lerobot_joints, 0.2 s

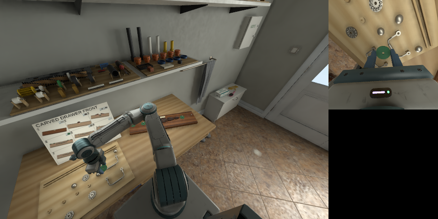R joints 30 87 91 126 -87 89 39, 410 193 88, 0 0 -100, 83 -55 0, 39. Torso joints 585. Base. Camera -14 94 763, 55 -50 -67, -67 -74 0
{"j1.pos": 30.3, "j2.pos": 87.4, "j3.pos": 91.2, "j4.pos": 125.9, "j5.pos": -87.3, "j6.pos": 89.4, "j7.pos": 39.2, "grip.pos": 36, "t1.pos": 584.7, "forward.pos": 0.0, "left.pos": 0.0, "turn_left.pos": 0.0}

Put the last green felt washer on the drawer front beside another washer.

{"j1.pos": 41.3, "j2.pos": 87.8, "j3.pos": 91.5, "j4.pos": 131.2, "j5.pos": -87.1, "j6.pos": 89.9, "j7.pos": 33.3, "grip.pos": 25, "t1.pos": 585.7, "forward.pos": 0.0, "left.pos": 0.0, "turn_left.pos": 0.0}
